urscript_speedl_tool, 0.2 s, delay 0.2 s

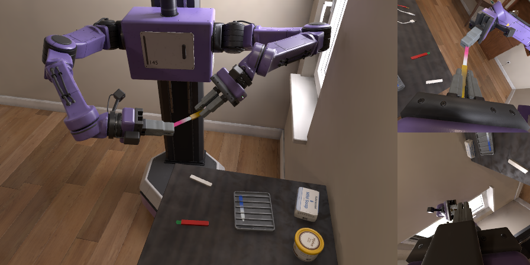R -85 490 595, 95 25 18, -29 92 25, 2. L 4 480 665, -76 58 -29, -57 -38 73, 13. Camera 735, -1 65 76, 100 1 0

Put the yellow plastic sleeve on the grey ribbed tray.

speedl(in_tool([-0.045, 0.000, 0.074, 0.00, 0.00, 0.00]), a=5) # right
rq_move(255) # right
speedl(in_tool([0.000, 0.000, 0.000, 0.00, 0.00, 0.00]), a=5) # left
rq_move(255) # left
